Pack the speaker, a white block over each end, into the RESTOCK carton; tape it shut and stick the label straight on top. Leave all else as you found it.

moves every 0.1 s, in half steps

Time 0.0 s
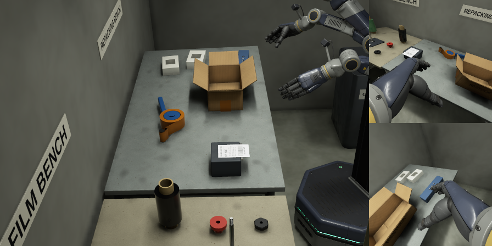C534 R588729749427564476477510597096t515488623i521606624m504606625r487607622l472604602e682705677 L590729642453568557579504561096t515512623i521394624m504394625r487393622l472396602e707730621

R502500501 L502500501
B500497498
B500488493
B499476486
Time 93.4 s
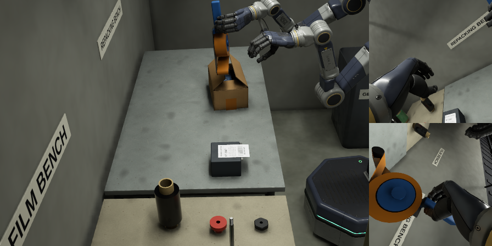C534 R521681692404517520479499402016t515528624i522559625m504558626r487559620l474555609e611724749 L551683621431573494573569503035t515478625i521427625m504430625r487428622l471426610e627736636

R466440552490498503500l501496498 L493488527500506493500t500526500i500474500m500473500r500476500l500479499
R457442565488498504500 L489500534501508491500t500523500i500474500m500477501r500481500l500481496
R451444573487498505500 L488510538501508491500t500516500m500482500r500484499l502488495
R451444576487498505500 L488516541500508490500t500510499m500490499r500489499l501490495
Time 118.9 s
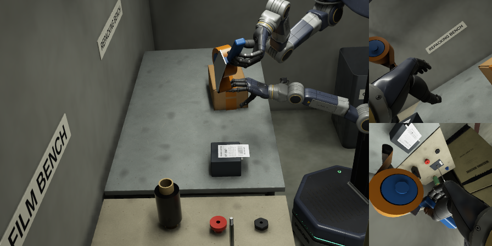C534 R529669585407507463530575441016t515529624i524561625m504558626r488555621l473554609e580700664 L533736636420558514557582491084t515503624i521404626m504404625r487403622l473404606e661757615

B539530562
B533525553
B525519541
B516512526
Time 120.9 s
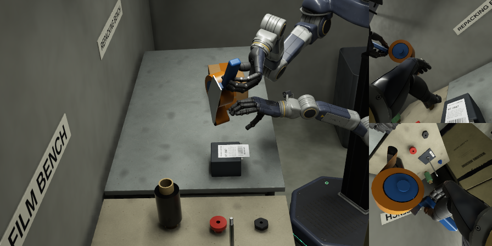C534 R521670551409509461534570437016t515529624i520561625m504558626r488554620l473554609e568702634 L534727587419559496559581503084t515503624i521404626m504404625r487403622l473404606e657757596

R419524555489528495500 L518466464500492497500
R422526558489528495500 L518464464500492497500
R424526559488528496500 L519462462500492497500
R426528560488528496500 L518462461500492497500
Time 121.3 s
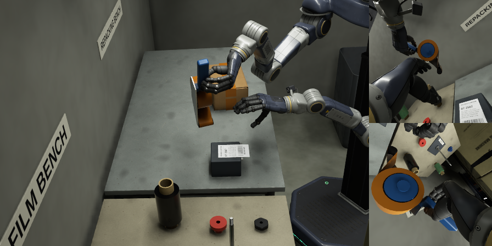C534 R500677565402512482521561424016t515529624i520561625m504558626r488554620l473554609e564707640 L538719577421561490560579507084t515503624i521404626m504404625r487403622l473404606e654756595

R426528563488528496500 L519462459500490497500
R429528565490530497500 L520460458500490497500
R433530567490530497500 L523460457500490497500
R436530570487528498500 L524458456501490496500
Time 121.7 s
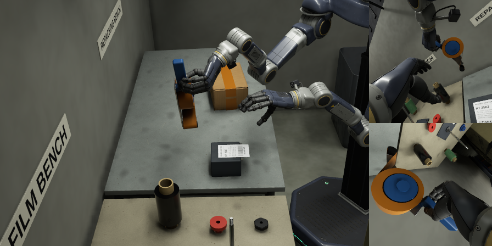C534 R484684579401514503505553415016t515529624i520561625m504558626r488554620l473554609e562711646 L542711568424563484562578512084t515503624i521404626m504404625r487403622l473404606e649754594

R439534572487528501500 L524456453501490496500
R441534576487528501500 L525454451500490497500
R447536578487528501500e501524520 L526452452500490497500
R452536579487530501500 L529452449501490496500
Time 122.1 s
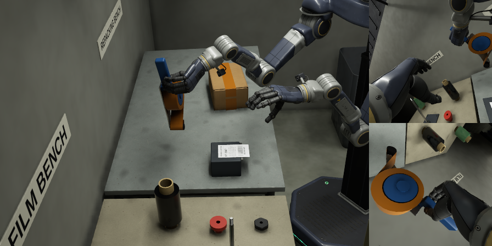C534 R470692596404516522486543411016t515529624i520561625m504558626r488554620l473554609e561717652 L547701557427565479563576517084t515503624i521404626m504404625r487403622l473404606e641751591

R458538580487528501500 L529454445501488496500
R462538585489528502500 L529456445501488496500
R469540588488528504500 L532464444501488496500
R476540589489526505500 L533472443501486496500
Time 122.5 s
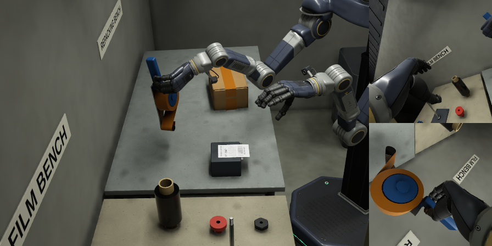C534 R461702615410518541467534412016t515529624i520561625m504558626r488555620l473554609e562724658 L553692544431568473564574523084t515503624i521404626m504404625r487403622l473404606e632745585

R485542590489526505500 L534480441501486496500e475480480
R492542590489526505500 L536482439501486496500e478480479
R501546592490524503500 L537484438501486496500e481480475
R509544587492522504500 L537486438502486497500
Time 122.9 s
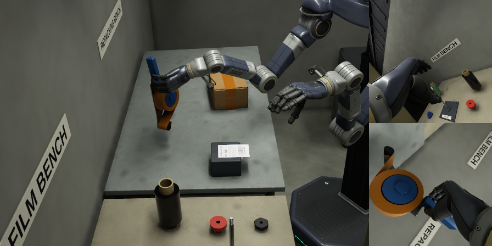C534 R458712636419519555449525417016t515528624i520561625m504558626r488555620l473554609e567733665 L560688531437570467564571530084t515503624i521404626m504404625r487403622l473404606e627741580

R513546578492520504500 L533486447502488497500
R515544565495516504500 L528486456501490496500
R514544546498510503500 L523492467500492497500
R511538530 L515496479
